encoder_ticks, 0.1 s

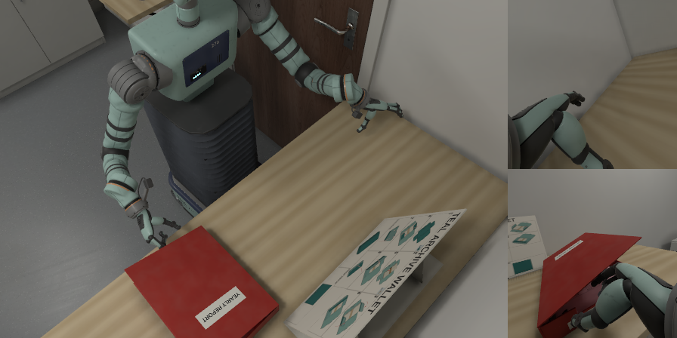R joints -5 23 37 128 65 -72 75, 435 -433 70, 63 50 -59, 64 -77 3, 36, tips 13 6 105, 12 74 105, 5 37 62. L joints 47 19 -8 99 31 -131 122, 616 271 72, 31 -2 -95, -45 -88 -13, 81, tips 12 31 89, 18 -110 89, 4 -111 91. Torso joints 181. Base. Camera 953 -542 1048, -44 36 -83, 70 71 -7
1997,2311,2464,3510,2783,1230,2905,36,13,6,105,12,74,105,5,37,62,2580,2266,1956,3172,2399,557,3439,81,12,31,89,18,-110,89,4,-111,91,181,0,0,2048

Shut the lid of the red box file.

1996,2303,2449,3502,2758,1207,2936,41,13,3,105,12,78,105,5,36,62,2580,2265,1957,3173,2399,556,3439,81,13,31,89,19,-109,90,3,-111,91,181,0,0,2048
